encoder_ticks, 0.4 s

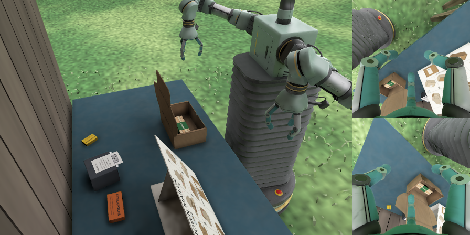R joints 108 42 -89 114 -113 119 103, 427 -180 288, 0 0 -100, -34 94 0, 97, tips 0 -56 146, 49 28 146, -49 28 146. L joints 112 100 -80 123 -149 164 43, 237 498 289, 0 0 -100, 0 100 0, 65, tips 0 40 147, 35 -20 147, -35 -20 147. Torso joints 371. Base. Camera 688 1098 853, -11 -79 -61, -99 16 -3
3274,2521,1041,3344,766,3402,3225,97,0,-56,146,49,28,146,-49,28,146,3318,3185,1143,3451,357,3913,2534,65,0,40,147,35,-20,147,-35,-20,147,371,0,0,2048

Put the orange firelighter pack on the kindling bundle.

3274,2520,1041,3344,766,3402,3225,98,0,-57,146,49,28,146,-49,29,146,3317,3185,1144,3451,356,3913,2533,65,0,40,147,35,-21,147,-35,-21,147,371,12,41,1908
